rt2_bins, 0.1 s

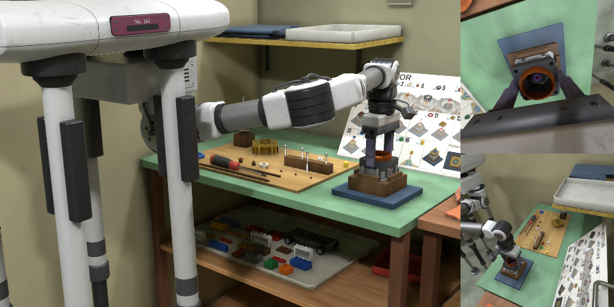R 664 -329 880, -1 0 -100, -100 6 1, 75. Base. Camera -696 -983 1309, 73 62 -27, 64 -77 -2

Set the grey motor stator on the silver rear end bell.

0 128 128 130 128 128 128 103 128 128 128
